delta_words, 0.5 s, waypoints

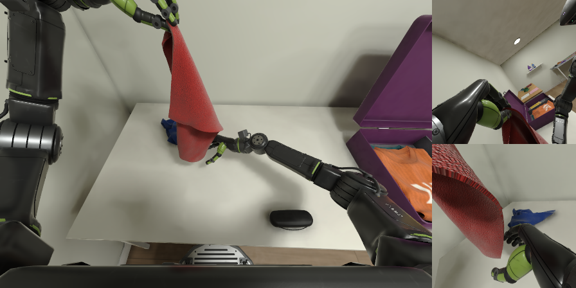R -48 545 372, -77 48 -41, -47 -1 88, 64, tips 15 7 124, 21 86 126, 4 86 125, -13 86 122, -28 89 109. L -83 93 361, 77 64 -5, -64 77 2, 0, tips 16 -36 124, 21 -48 125, 3 -48 126, -12 -47 122, -28 -49 109. Base. Head 0 52. Camera 676, 0 79 61, 100 0 0

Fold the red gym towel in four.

R left 13 up 1 near 9 close 1t500500500i500500500m500500500r500500500l500499500 L right 1t503464481i497522488m502511493r500499500l500500500 B500501500 E499500
